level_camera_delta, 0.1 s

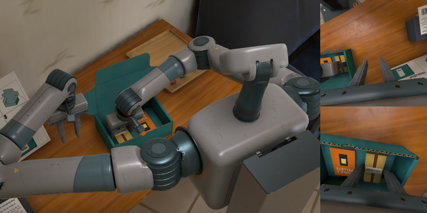R -85 1401 1035, -13 97 22, -87 0 -50, 68. L -241 1238 894, 0 100 0, -87 0 -50, 40. Base. Camera 1420, 4 77 64, 100 -5 0

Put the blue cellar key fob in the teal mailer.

R501449500500500500500 L500500500 B500500500
